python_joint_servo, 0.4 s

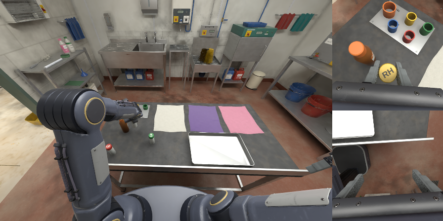R joints 55 -5 -8 87 -10 81 -63, 183 -567 293, 0 0 -100, 0 -100 0, 110. L joints -32 35 -31 105 -54 27 81, 553 229 133, 47 29 -83, 51 -86 -1, 34. Torso joints 512. Base. Head 0 45. Camera 53 -1 709, 71 0 -70, 0 -100 0
right.servo_j([0.964, -0.094, -0.136, 1.517, -0.170, 1.406, -1.101])
right.gripper.move(0.110)
left.servo_j([-0.564, 0.619, -0.544, 1.836, -0.941, 0.479, 1.412])
left.gripper.move(0.034)
torso.move(0.512)
base.move(0.000, 0.000, 0.000)
head.move(0.001, 0.780)

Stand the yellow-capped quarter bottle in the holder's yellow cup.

left.servo_j([-0.230, 0.729, -0.274, 1.476, -0.782, 0.501, 0.933])
left.gripper.move(0.029)
head.move(-0.002, 0.780)
